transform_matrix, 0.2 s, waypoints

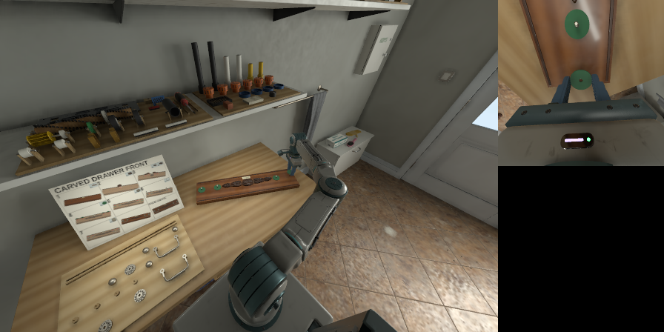R 361 -588 68, 0 1 -100, 87 -50 0, 39. Base. Camera -14 94 765, 55 -50 -67, -67 -74 0
matrix: 0.498 0.867 0.001 0.361 0.867 -0.498 0.009 -0.588 0.008 -0.004 -1.000 0.068; gripper: 0.039
base: 0.000 0.000 0.000

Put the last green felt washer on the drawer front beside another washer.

matrix: 0.498 0.867 0.001 0.361 0.867 -0.498 0.007 -0.589 0.007 -0.003 -1.000 0.061; gripper: 0.028
